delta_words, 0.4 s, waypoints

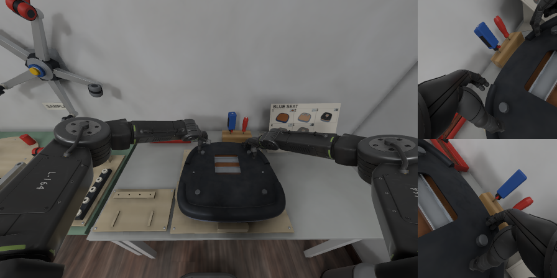R 218 548 507, -1 100 3, -31 -3 95, 70, tips 13 -2 104, 20 81 106, 5 81 105, -8 34 55, -18 33 50. L -33 501 506, 1 100 4, -31 4 -95, 70, tips 12 2 104, 20 -81 105, 5 -80 105, -9 -34 56, -18 -32 50. Base. Head 0 42. Camera 1443, 0 67 74, 100 0 0

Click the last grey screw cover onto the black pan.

R up 18t500500500i500500500m501501500r500500501l500500500 L left 1 up 25t500500500i500500500m500500500r500500500l500500500 B500500500
